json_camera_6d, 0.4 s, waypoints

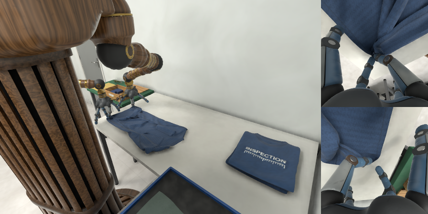R -256 -27 1502, 6 79 61, -15 -60 79, 20, tips 0 -23 179, 135 0 166, 0 17 178, -136 0 165. L -442 76 1341, 8 88 47, 80 22 -56, 0, tips 0 10 182, 116 0 177, 1 -8 182, -115 0 177. Base. Camera 694, -8 -88 -47
{"right": {"position": [-0.256, -0.027, 1.502], "rotation": [-0.988, 0.136, -0.078, -0.145, -0.598, 0.788], "gripper": 0.020, "thumb": [0.000, -0.023, 0.179], "index": [0.135, 0.000, 0.166], "middle": [0.000, 0.017, 0.178], "ring": [-0.136, 0.000, 0.165]}, "left": {"position": [-0.442, 0.076, 1.341], "rotation": [0.594, -0.419, 0.687, 0.800, 0.222, -0.557], "gripper": 0.000, "thumb": [0.000, 0.010, 0.182], "index": [0.116, 0.000, 0.177], "middle": [0.001, -0.008, 0.182], "ring": [-0.115, 0.000, 0.177]}, "base": [0.000, 0.000, 0.000]}

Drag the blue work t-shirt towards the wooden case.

{"right": {"position": [-0.256, -0.027, 1.502], "rotation": [-0.988, 0.136, -0.078, -0.145, -0.598, 0.788], "gripper": 0.041, "thumb": [0.000, -0.030, 0.178], "index": [0.146, 0.000, 0.157], "middle": [0.000, 0.030, 0.179], "ring": [-0.146, 0.000, 0.158]}, "left": {"position": [-0.442, 0.076, 1.341], "rotation": [0.594, -0.419, 0.687, 0.800, 0.222, -0.557], "gripper": 0.000, "thumb": [0.000, -0.020, 0.162], "index": [0.115, 0.000, 0.177], "middle": [0.000, 0.031, 0.154], "ring": [-0.115, 0.000, 0.177]}, "base": [0.000, 0.000, 0.000]}
